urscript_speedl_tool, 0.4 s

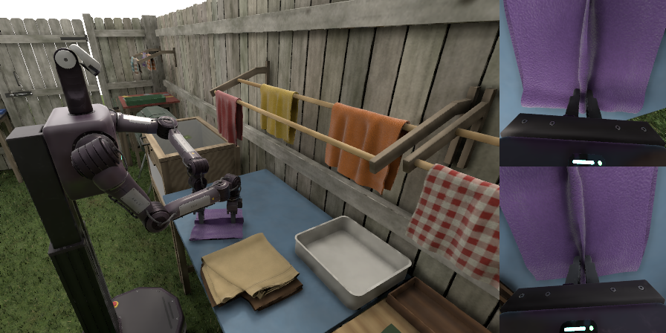R -86 786 1020, 0 100 0, -1 0 100, 8. L -238 785 1018, 0 100 0, 0 0 -100, 11. Base. Camera 811, 0 44 90, 100 1 0

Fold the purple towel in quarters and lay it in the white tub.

speedl(in_tool([0.001, 0.000, -0.053, 0.02, 0.00, 0.01]), a=5) # right
rq_move(242) # right
speedl(in_tool([0.000, -0.001, -0.054, 0.00, 0.00, 0.00]), a=5) # left
rq_move(239) # left
set_base([0.000, 0.000, 0.000])
